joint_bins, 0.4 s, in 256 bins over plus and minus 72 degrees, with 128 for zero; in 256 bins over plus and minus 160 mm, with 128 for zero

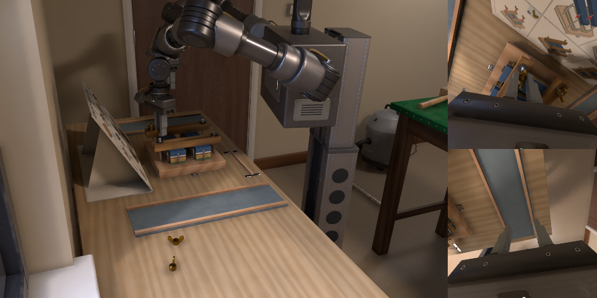R joints 126 45 -125 114 -72 20 -37, 478 -339 163, 0 1 -100, 21 -98 -1, 44. L joints 118 12 -119 101 -63 23 31, 519 111 139, 0 0 -100, 55 -83 0, 16. Torso joints 717. Base. Camera 495 1386 661, -13 -90 -42, -99 13 2

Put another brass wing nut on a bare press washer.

128 128 128 128 128 128 128 102 127 128 127 127 129 127 127 1 128 128 128 128
